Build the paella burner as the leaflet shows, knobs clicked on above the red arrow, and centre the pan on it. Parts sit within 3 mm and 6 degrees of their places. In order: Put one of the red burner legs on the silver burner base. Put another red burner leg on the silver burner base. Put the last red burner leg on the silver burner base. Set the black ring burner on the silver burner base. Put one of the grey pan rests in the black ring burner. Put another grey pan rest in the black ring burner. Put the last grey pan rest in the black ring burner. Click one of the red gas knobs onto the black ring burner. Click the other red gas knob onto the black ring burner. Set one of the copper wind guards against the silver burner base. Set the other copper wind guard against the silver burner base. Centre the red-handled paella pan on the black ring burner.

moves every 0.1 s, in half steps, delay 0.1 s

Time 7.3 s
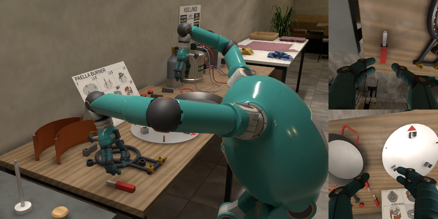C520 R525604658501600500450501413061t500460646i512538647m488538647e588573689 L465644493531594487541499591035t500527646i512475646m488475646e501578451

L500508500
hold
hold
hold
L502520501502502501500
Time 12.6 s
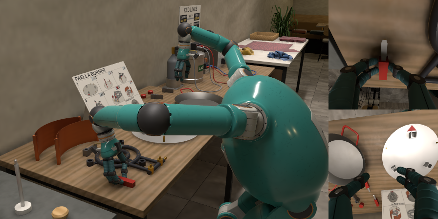C520 R525604658501600500450500413061t500460646i512538647m488538647e587573689 L464658501530594484546501589020t500519646i512480647m488484647e495583458

Li500506500
hold
Li500505500
Li500506499m500499500
hold
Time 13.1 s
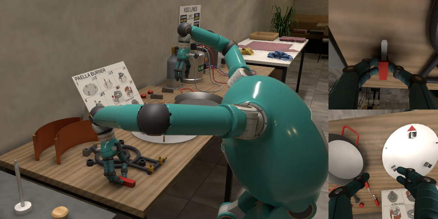C520 R525604658501600500450500413061t500460646i512538647m488538647e587573689 L464658501530594484546501589019t500519645i512483647m488483646e495583458

Lt500489496i500509497m500508498
Lt500477490i500517493m500517494
Lt500469483i500524488m500524489
hold
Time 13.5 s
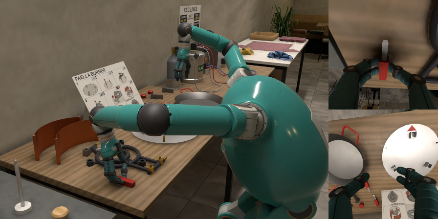C520 R525604658501600500450500413061t500460646i512538647m488538647e588573689 L464658501530594484546501589014t500516645i512485646m488485646e495583458

L502488501i500525488m500523489e501490503
L501462503e506476502
L505438509503504503500t500477489i500521491m500519492e515470491
L516424519508514512500t500480491i500518493m500516493
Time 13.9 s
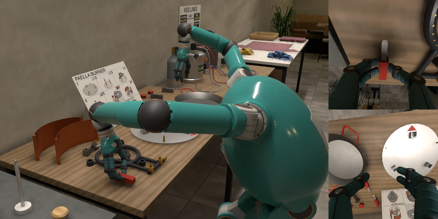C520 R525604658501600500450500413061t500460646i512538647m488538647e587574689 L464652502530594484547500588013t500516644i512485646m488485646e496581458

L524418531511524520500t500477489i500520491m500519492
L529412540516530524500t500474487i500523490m500521491
L536416554520534525500t500472484i500525488m500523489
L544430566524534525500
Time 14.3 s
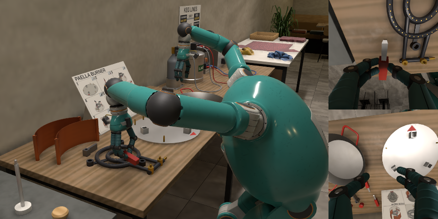C520 R525604658501600500450500413061t500460646i512538647m488538647e588573689 L469634509512599490563500578014t500516644i512485646m488485646e501573453

L550446577527534524500e522474489
L554462583526534521500
L555474586528534520500
L557484588531536519500
